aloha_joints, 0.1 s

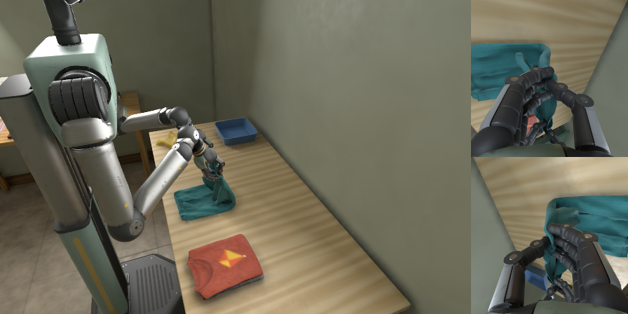R joints 1 18 -36 124 -13 -90 -125, 449 -69 199, 46 5 -89, -89 3 -46, 0, tips 0 -6 142, 23 7 144, 0 12 147, -23 4 144. L joints -2 16 -32 125 -21 -90 -122, 445 76 198, 46 -5 -89, 89 4 45, 0, tips 0 4 143, 23 -2 144, 0 -12 148, -23 -1 144. Torso joints 919. Base. Camera 211 -926 897, 28 77 -57, 94 -34 0
[-0.030, 0.280, -0.552, 2.180, -0.366, -1.579, -2.126, 0.00, 0.000, 0.004, 0.143, 0.023, -0.002, 0.144, 0.000, -0.012, 0.148, -0.023, -0.001, 0.144, 0.014, 0.313, -0.632, 2.166, -0.234, -1.578, -2.181, 0.00, 0.000, -0.006, 0.142, 0.023, 0.007, 0.144, 0.000, 0.012, 0.147, -0.023, 0.004, 0.144, 0.919, 0.000, 0.000, 0.000]

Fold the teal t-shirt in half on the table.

[-0.015, 0.398, -0.668, 2.211, -0.359, -1.540, -1.981, 0.00, 0.000, -0.003, 0.139, 0.023, -0.003, 0.144, 0.000, -0.001, 0.144, -0.023, -0.001, 0.144, 0.037, 0.441, -0.756, 2.204, -0.228, -1.534, -2.029, 0.00, 0.000, 0.001, 0.139, 0.023, 0.007, 0.144, 0.000, 0.004, 0.144, -0.023, 0.004, 0.144, 0.919, 0.000, 0.000, 0.000]
